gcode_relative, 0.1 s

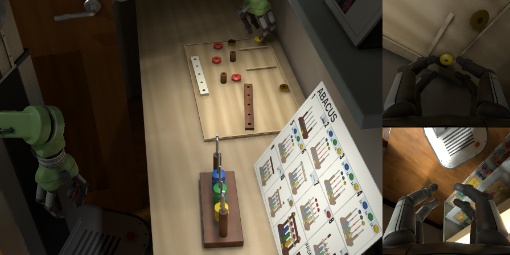R 168 -184 43, 0 0 -100, 46 89 0, 30, tips 18 -23 146, 18 23 147, -18 23 147, -18 -23 147. L 470 687 54, 10 16 -98, -85 53 0, 36, tips 18 26 147, 18 -26 147, -18 -25 147, -18 26 147. Base. Camera 721 -854 982, -24 71 -66, 96 29 -4

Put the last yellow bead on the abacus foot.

T1 G91 G1 X0.0 Y0.0 Z0.0 A0.0 B0.0 C0.0 S30.1
T2 G91 G1 X0.1 Y-0.6 Z-7.2 A0.0 B0.0 C0.0 S31.8
T2 M100 (thumb) 0.0 -3.1 0.0
T2 M100 (index) 0.0 3.1 0.1
T2 M100 (middle) 0.0 3.1 0.1
T2 M100 (ring) 0.0 -4.5 0.1
